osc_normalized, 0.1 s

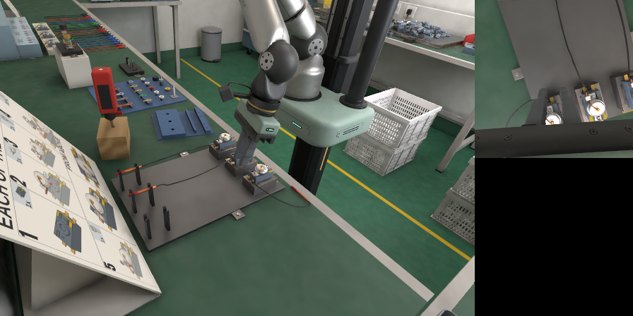R 425 212 101, 25 -5 -97, -21 -98 0, 18. Base. Camera 772 632 503, -50 -63 -60, -82 57 8

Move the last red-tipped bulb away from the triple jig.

[-0.036, 0.020, 0.001, 0.002, -0.007, 0.119, 0.67, 0.000, 0.000, 0.000]
